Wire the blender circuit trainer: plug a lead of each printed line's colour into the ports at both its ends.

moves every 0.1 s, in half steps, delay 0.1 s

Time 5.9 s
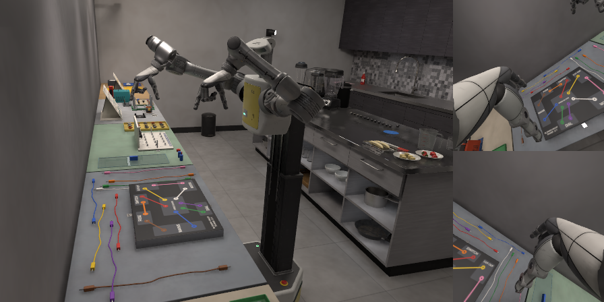C518 R411571649500600500405500468074t509490633i517612634m506547583r489542579e437539743 L491566586500600500595500532073t509510633i516388634m506453580r489457572e576552546

Rm500500498r500501495
hold
hold
hold
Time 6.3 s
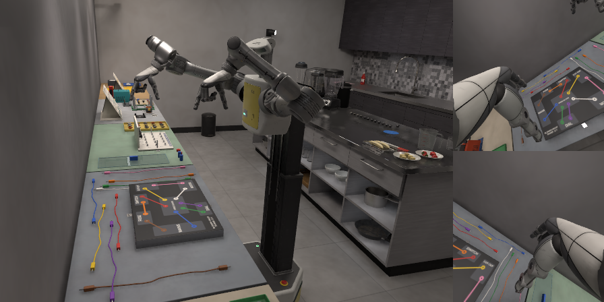C518 R411571649500600500405500468074t509490633i517612634m506547580r489543572e437539743 L491566586500600500595500532073t509510633i516388634m506453580r489457572e576552546

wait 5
R506502525t501505501i499491502
R511506551t501509501i499488502
R516510582498498500500t502511500i500486501
R520514605t502511500i500488499
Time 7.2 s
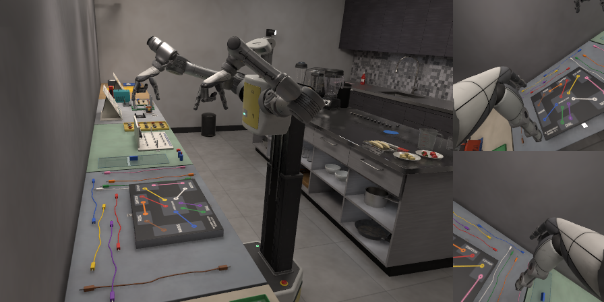C518 R412572653500600500405500468065t509495634i516605636m506547580r489543572e436539748 L491566586500600500595500532073t509510633i516388634m506453580r489457572e576552546

R522516624496496497500t502509499i500490495
R525518633t502510496i500490492 L503498505
R524520634498496498500t502510493i500491490
R525520633498496498500t502510490i500491492
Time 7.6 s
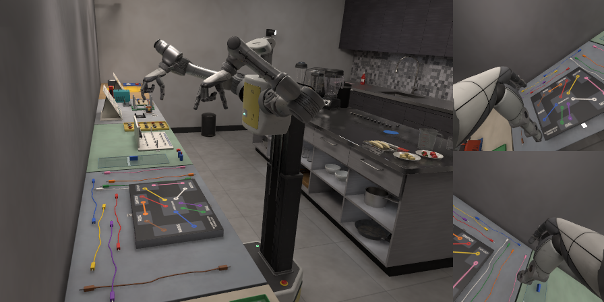C518 R416575677500600498406499466044t512508633i516589631m506547580r489543572e438543773 L491566586500600500595500532073t509510633i516388634m506453580r489457572e576552546

R525520633498496498500t502510492i500490496
R526520635498496498500t502510495i501490499
R526520635499496496500t502508498i501495500
R524520636499496496500i501495500
